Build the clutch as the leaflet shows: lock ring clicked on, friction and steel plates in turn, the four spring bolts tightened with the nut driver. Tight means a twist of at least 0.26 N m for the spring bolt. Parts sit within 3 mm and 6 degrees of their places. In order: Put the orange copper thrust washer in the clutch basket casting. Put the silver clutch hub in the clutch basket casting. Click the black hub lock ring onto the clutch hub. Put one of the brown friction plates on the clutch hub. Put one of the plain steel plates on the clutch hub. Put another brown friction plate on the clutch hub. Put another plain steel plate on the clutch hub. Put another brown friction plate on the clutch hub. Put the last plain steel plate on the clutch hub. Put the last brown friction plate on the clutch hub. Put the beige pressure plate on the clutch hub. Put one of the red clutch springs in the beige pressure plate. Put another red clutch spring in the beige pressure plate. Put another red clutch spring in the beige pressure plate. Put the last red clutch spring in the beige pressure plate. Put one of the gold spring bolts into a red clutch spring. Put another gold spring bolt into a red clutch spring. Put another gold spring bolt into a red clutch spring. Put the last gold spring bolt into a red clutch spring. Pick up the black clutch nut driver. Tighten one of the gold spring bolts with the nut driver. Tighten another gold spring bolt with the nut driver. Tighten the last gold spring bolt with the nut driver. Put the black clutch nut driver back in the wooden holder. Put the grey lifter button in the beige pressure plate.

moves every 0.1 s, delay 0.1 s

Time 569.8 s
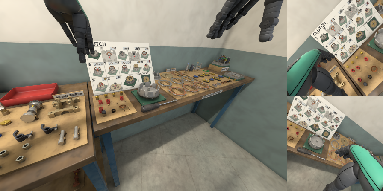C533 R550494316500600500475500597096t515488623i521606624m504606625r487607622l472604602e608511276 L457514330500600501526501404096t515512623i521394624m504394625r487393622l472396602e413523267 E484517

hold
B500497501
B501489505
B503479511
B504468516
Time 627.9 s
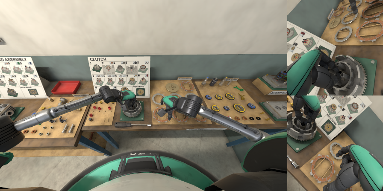C551 R530618320500600500472500596060t515496625i515597625m506544574r490540566l479539560e611574254 L479631339502600504430504428000t516463623i517446623m506455563r489457556l478458551e394569270 E497551

L500503500
hold
hold
hold
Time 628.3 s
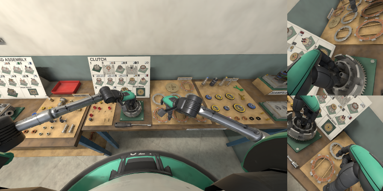C551 R530618320500600500472500596060t515496625i515597625m506544574r490540566l479539560e611574254 L479632339502600504430504428000t516463623i517446623m506455563r489457556l478458551e394569270 E497551

Lt500495498i500504498m500500502r500501502l501501501
Lt499503500i498495501m500501503r500502506l501501503
Lt499508501i498489502m500501509l501502507
Lt499510502i498488502m500501506r500501508l500501505
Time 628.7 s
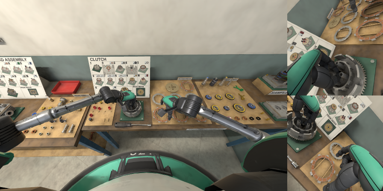C551 R530618320500600500472500596060t515496625i515597625m506544574r490540566l479539560e611574254 L479632339502600504430504428000t515464623i516443624m506456567r490459560l479460554e394569270 E497551

Lt500510502
Lt500507501m500500502r500501503l500500502
Lt500502500i500499500m500500502r500500501
Lt500499500m500500502
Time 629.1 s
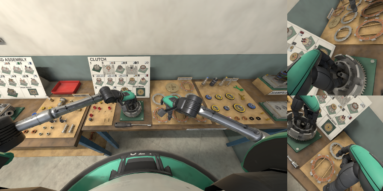C551 R530618320500600500472500596060t515496625i515597625m506544574r490540566l479539560e611574254 L479632339502600504430504428013t515474625i515434625m507456571r490460565l478461558e394569270 E497551

Lt500498500m500500502l501500501
L500499499l501500501
L500496499i500501500
L499493498l500500501
L499494499
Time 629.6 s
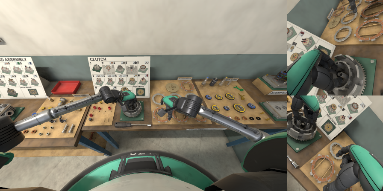C551 R530618320500600500472500596060t515496625i515597625m506544574r490540566l479539560e611574254 L479631339502600504430504428012t515472624i515434625m507456574r490460566l479461559e394569269 E497551

L500497499
hold
Lt500497500i500502500
Lt500495500i500504500
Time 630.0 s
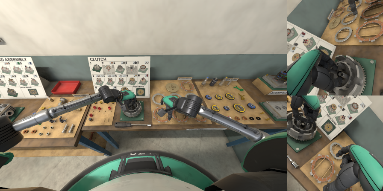C551 R530618320500600500472500596060t515496625i515597625m506544574r490540566l479539560e611574254 L479629338502600504430504428011t515472624i515435625m507456574r490460566l478461559e393568269 E497551

Lt500495500i500504500
Lt500495500i500504500
Lt500496500i500504500
Lt500496499i500504499
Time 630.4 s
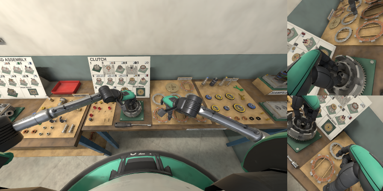C551 R530618320500600500472500596060t515496625i515597625m506544574r490540566l479539560e611574254 L479629338502600504430504428003t515466625i516439625m507456574r490460566l478461559e394568269 E497551

Lt501488496i502512496m500500498r500500498l501500498
Lt500498499i500502499m500500501r501500500l501500500
Lt501491497i502509497m500500499r500500499l500500499
Lt502485494i503514494m500500497r500500497l500500498
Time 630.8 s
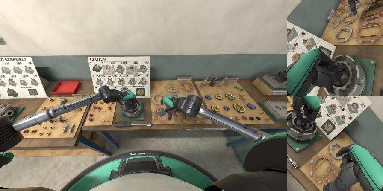C551 R530618320500600500472500596060t515496625i515597625m506544574r490540566l479539560e611574254 L479629338502600504430504428000t516460623i517446624m507456573r490460565l479461559e394568269 E497551

Lt503479491i504520491m500500497
Lt502481491m500500497l501499497
Lt500503501i498496501m500500503r500500503l500500503
Lt500506502i499494502m500501503r500499503l500501503
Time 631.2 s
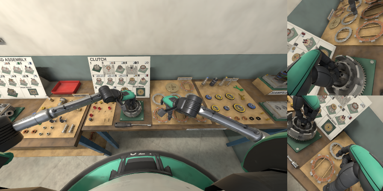C551 R530618320500600500472500596060t515496625i515597625m506544574r490540566l479539560e611574254 L479629338502600504430504428000t515457622i517448623m507456570r490460562l479460556e394568269 E497551

L500500500r500500502
L500503500m500500502r500500501
L500507500
L500508500r500500501
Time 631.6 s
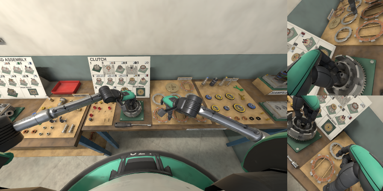C551 R530618320500600500472500596060t515496625i515597625m506544574r490540566l479539560e611574254 L479631339502600504430504428000t515463624i516443625m507457574r490460565l478461559e394569269 E497551

L500507500
L499501500
L499496500t500505501i499496501e498495502
L500496500t500513500i499490500
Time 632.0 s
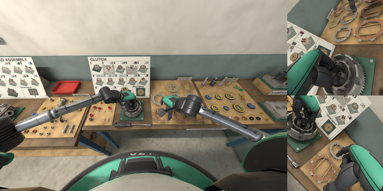C551 R530618320500600500472500596060t515496625i515597625m506544574r490540566l479539560e611574254 L479631339502600504430504428000t515463624i516442625m507456574r490460566l478461559e394569270 E497551

Lt500511500
L500499500t500507500
Lt500502500
hold
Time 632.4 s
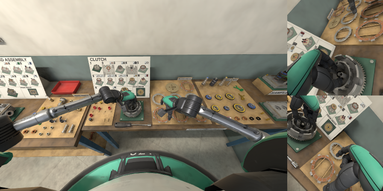C551 R530618320500600500472500596060t515496625i515597625m506544574r490540566l479539560e611574254 L479631338502600504430504428014t515474624i515433625m507456575r490460566l478461559e394568270 E497551

L500500500
L500504500
L500507500t500497500i500502500
L500505500t500495500i500504500
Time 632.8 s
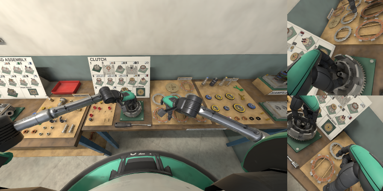C551 R530618320500600500472500596060t515496625i515597625m506544574r490540566l479539560e611574254 L479632339502600504430504428014t515474624i515433625m507456575r490460566l478461559e394568270 E497551

hold
Lt500496500i500504500
Lt500496500i500504500
Li501504500
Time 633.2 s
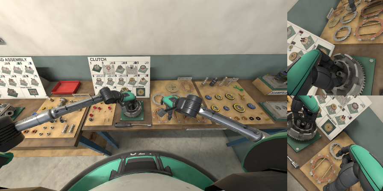C551 R530618320500600500472500596060t515496625i515597625m506544574r490540566l479539560e611574254 L479633339502600504430504428007t515469624i515437625m507456575r490460566l478461559e394569270 E497551

L500500500t500501500i501505500
Lt500496499i500504499
Lt501485495i502513495m500500497r500500498l501499498
Lt503475491i504522491r500500497
Lt503478492i504519492m500500497l501499497
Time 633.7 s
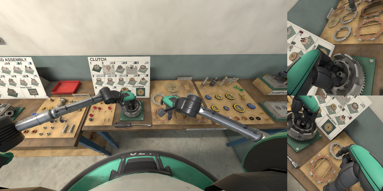C551 R530618320500600500472500596060t515496625i515597625m506544574r490540566l479539560e611574254 L479632339502600504430504428002t515467624i516443624m507456573r490460565l479461558e394569270 E497551

Lt501488496i501511495m500500497r500500497
Lt500487495i500513494m500500497r500500497l500500498
Li501514494m500500497l500500498
Lt503485494i503515493m500500497r500500497l500500498
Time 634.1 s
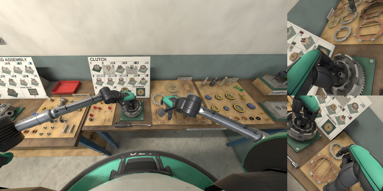C551 R530618320500600500472500596060t515496625i515597625m506544574r490540566l479539560e611574254 L479632339502600504430504428000t515461623i516445624m507456569r490460561l479460556e394568270 E497551

hold
Lt502483493i502517492m500500497r500499497l500499498
Lt502482492i502518491m500500497
L500501500
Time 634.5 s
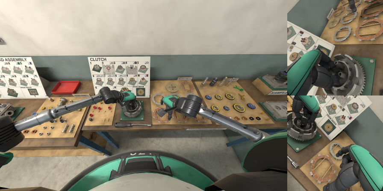C551 R530618320500600500472500596060t515496625i515597625m506544574r490540566l479539560e611574254 L479632339502600504430504429000t515461623i516445624m507456566r490459558l479460553e394568270 E497551

L500499500t503481492i504519491m500499498r500499498l500499498
hold
hold
Lt504480491m500500499r499499499
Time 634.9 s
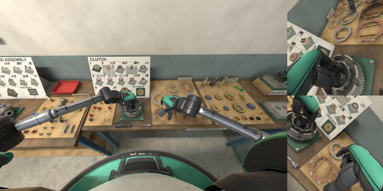C551 R530618320500600500472500596060t515496625i515597625m506544574r490540566l479539560e611574254 L479632338502600504430504428000t514462623i516445624m507455564r490458556l478458551e394568270 E497551

hold
Lt504481491i504518491
Lt503487495i502512495m500500502r500500502l500501501
L499500500t502501500i500499500m499500504r500502506l501501503
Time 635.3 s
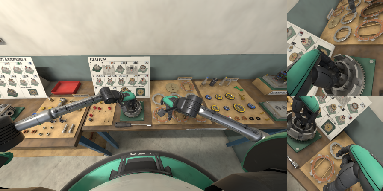C551 R530618320500600500472500596060t515496625i515597625m506544574r490540566l479539560e611574254 L479632339502600504430504429000t514462623i516445624m507455563r490458556l478458551e394568270 E497551

Lt501510502i499490502m499502508l501502507
L499501500t501512502i499488502m499501509r500502508l501501505
Lt500514502i498487502
Lt500510501i499495501m500500502r500499503l500500502
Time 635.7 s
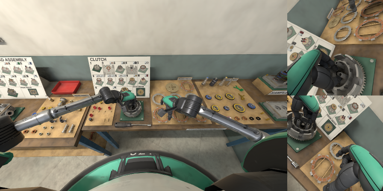C551 R530618320500600500472500596060t515496625i515597625m506544574r490540566l479539560e611574254 L479632339502600504430504428008t515470624i516436625m506457572r490460564l479460557e394568270 E497551

Lt500502500m500500501r500500501
Lt500498500i500501500r500500501l500500502
R501503499500499500500t500502500i500496501 L500496500
R508520492500494500500t500507500i500490497 L500482500
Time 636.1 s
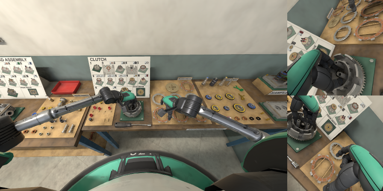C551 R530618320500600500472500596059t515496625i515597625m506544574r490540566l479539560e611574254 L479632339502600504430504428014t515474625i515433626m506457574r490460566l478460559e394568270 E497551

R514539486500489500500t500510496i500487491 L498469500t500501500i500498500l500501501
R513550487500490500500t500510491i500488487 L487468501500498500500t500505500i500495500
R509550492500495500500t500511485i501489485 L474476502499496500500
R503532495500498500500t500509485i501490490 L462487504498494501500
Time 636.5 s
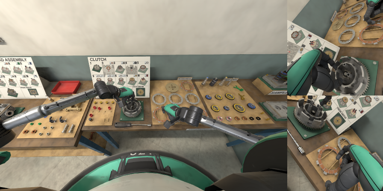C551 R534634316500600500461500592040t515508619i515581615m506544574r490540566l479539560e615570249 L475621339502600504432505427017t515476625i515431626m506457574r490460566l478461560e391565269 E497551

R500511498t501512490i501491495 L454497504497493501500
R499501500t501505495i501498499 L450502504498492501500
Rt500503498i500497500 L452505504498493501500
Rt500503499i500499500 L460516503498494501500
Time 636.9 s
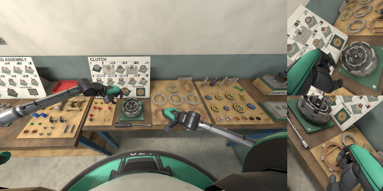C551 R535640315500600500460500592024t516519607i517573608m506544574r490540566l479539560e615572247 L456620340501600501440502420020t515478625i515429626m506457574r490460566l478461560e383558262 E497551

L470526502499495501500
Rt500501500i500498499 L483521501
Rt501506499i501492498m500500498r500501498l500500498
Rt500501500i500498500m500499500r500501500l500500499 L500501500500500500500
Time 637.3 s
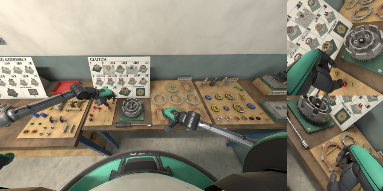C551 R535640315500600500460500592021t516521606i517570607m506544574r490540566l479539560e614572247 L445627341500600500444500417020t515478625i515429626m506457574r490460566l478461560e380557257 E497551

Ri500502501m500500501r500500501l500501500
R500501500t500499501l500500501
R500506503500501500500
R500512505 L500499500
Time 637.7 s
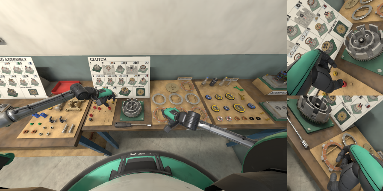C551 R535640316500600500460500592019t516523606i517571608m506544574r490540566l478539559e614572247 L445628341500600500444500417020t515478625i515429626m506457574r490460566l478461560e380557257 E497551

R500515504
R500513502
R500507500
hold
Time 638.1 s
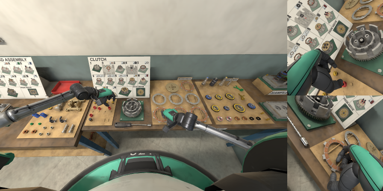C551 R535646317500600500461500592019t516523607i517571608m506544575r490540566l478539560e612575247 L445627341500600500444500417020t515478625i515429626m506457574r490460566l478461560e380557257 E497551

hold
R500500500t501503500i500497500
Rt501505500i500495500
hold
Ri500495500
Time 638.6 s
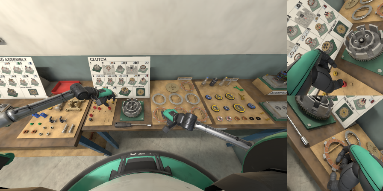C551 R535646317500600500461500592016t517525607i517568608m506544575r490540566l478539560e612575247 L445627341500600500444500417020t515478625i515429626m506457574r490460566l478461560e380557257 E497551

Ri501495500
Rt500501500i501495500
Rt500502500i501495500
Rt500503500i500495500
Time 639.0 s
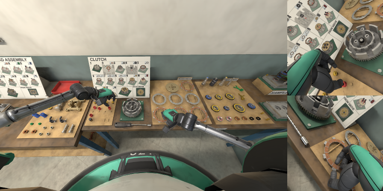C551 R535646317500600500461500592009t517529607i518562608m506544575r490540566l478539560e612575247 L445627341500600500444500417020t515478625i515429626m506457574r490460566l478461560e380557257 E497551

Rt500504500i500495500
Ri500499500
Rt501501498i501498498m500500499r500500499
Rt501504497i501495497m500500497r500500497l501500498
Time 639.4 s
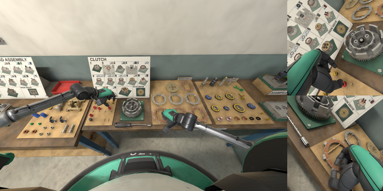C551 R535646317500600500461500592006t517531607i518560609m506544574r490540566l478539560e612575247 L445627341500600500444500417020t515478625i515429626m506457574r490460566l478461560e380557257 E497551

R500499500i501494496
R500495500t500505498i501493497m500500497r500500497l501501497
R500490500m500500497r500500497
R500481500501500501500m500500497r500500497l501500497
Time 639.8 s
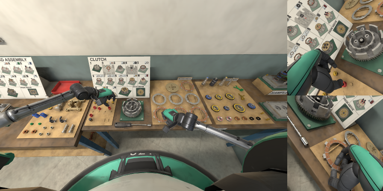C551 R535645317500600500461500592006t518531607i518560608m506544571r490540563l479540557e612575247 L445627341500600500444500417020t515478625i515429626m506457574r490460566l478461560e380557257 E497551

R500476500m500500497r500500497l500500498
R500484499501500500500
R500494500m500500497r500501497l500500498
hold
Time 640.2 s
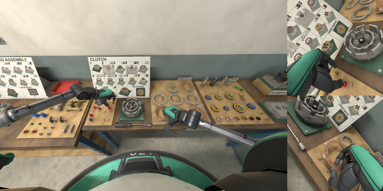C551 R535638317500600501461499592006t518531607i518560609m507544568r490540560l479540555e614572247 L445627341500600500444500417020t515478625i515429626m506457574r490460566l478461560e380557257 E497551

Rm500500497r500501497l500501498
R498496501
R490480503499500500500m500501497r500501498l500501498
R480465507498499499500
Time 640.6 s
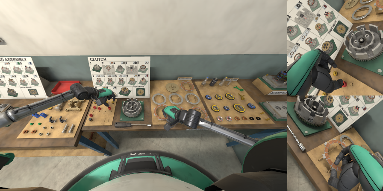C551 R534636317500600501461499592006t518531607i518560609m507544565r490541557l478541552e614572247 L445627341500600500444500417020t515478625i515429626m506457574r490460566l478461560e380557257 E497551

R468466510497496499500
R460476512497491498500r499502499l500501499
R453488514497487498500
R450496516498484498500e462519537
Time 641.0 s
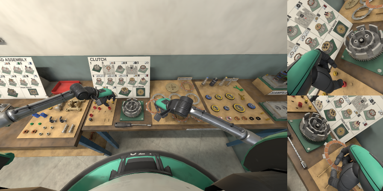C551 R520624321502600498453503588006t518531607i518560609m507545563r490542556l478541551e607579256 L445627341500600500444500417020t515478625i515429626m506457574r490460566l478461560e380557257 E497551

R450500516498483499500e461514537
R450500516498484499500e459510535
R450502515498487499500
R453502514499490499500
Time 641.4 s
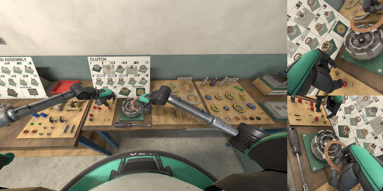C551 R498624328506600495434508575006t518531607i518560609m507545563r490543555l478542550e589585272 L445627341500600500444500417020t515478625i515429626m506457574r490460566l478461560e380557257 E497551

R471503508500494500500
R490501503
hold
hold
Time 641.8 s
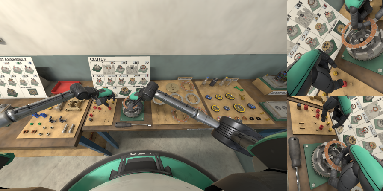C551 R488625331507600494428509569006t518531607i518560609m507545563r490543555l478542550e578587279 L445627341500600500444500417020t515478625i515429626m506457574r490460566l478461560e381557257 E497551

hold
hold
R500507497500498503500
R500513495500497505500
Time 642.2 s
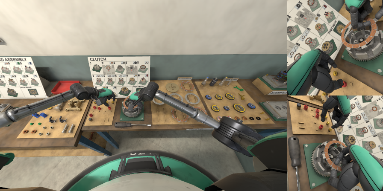C551 R488625331506600495428508569006t518531607i518560609m507545563r490543555l478542550e578587279 L445627341500600500444500417020t515478625i515429626m506457574r490460566l478461560e380557257 E497551

R501516496500497503500t498504498
R501514499
R501509500
hold
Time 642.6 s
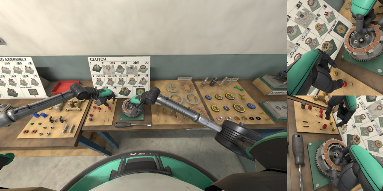C551 R488631330502600495426505567006t517531607i518560609m507545563r490543555l478542550e580588276 L445627341500600500444500417020t515478625i515429626m506457574r490460566l478461560e380557257 E497551

hold
hold
R500498500
R500497500500501500500
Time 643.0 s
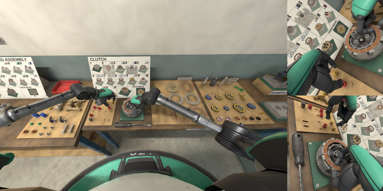C551 R488632329502600495426505567006t517531607i518560609m507545563r490543555l478542550e580588275 L445627341500600500444500417020t515478625i515429626m506457574r490460566l478461560e380557257 E497551

R499497500499504498500
R499498500498507497500
R498499500499506497500
R499501500
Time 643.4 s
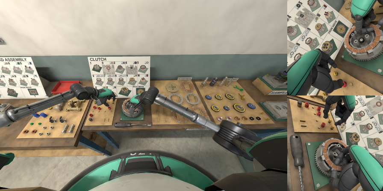C551 R488631330504600493431508571006t516531607i518560609m507545563r490543555l478542550e578588276 L445627341500600500444500417020t515478625i515429626m506457574r490460566l478461560e380557257 E497551

hold
hold
hold
R501500500498500503500t502510494i503487492m500500501r500499502l501500501
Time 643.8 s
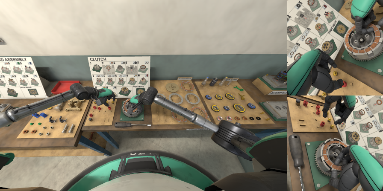C551 R488631329506600493431509572006t516531607i518560609m507545563r490543555l478542550e577589276 L445627341500600500444500417020t515478625i515429626m506457574r490460566l478461560e380557257 E497551

R501501500496501506500t503518489i504481486m500500502l501499502
R501502500495501507500t503523485i504477482m500500501r500500501l501500501
R501502499496500506500t501519490i500480486
R501501499498500504500t502506497i501493497m500500499l500500499
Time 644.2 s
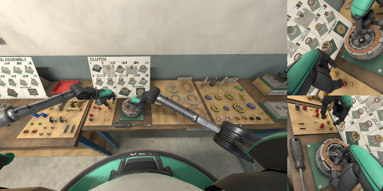C551 R488632329498599487431508572006t516531608i519559608m507545564r490542557l478541552e579589275 L445627341500600500444500417020t515478625i515429626m506457574r490460566l478461560e380557257 E497551

Rt502499499i502501500l500500499
Rt501498499i501502500
Rt501497499i501503500
Rt500496500i500505500m500500501r500499501l500500501
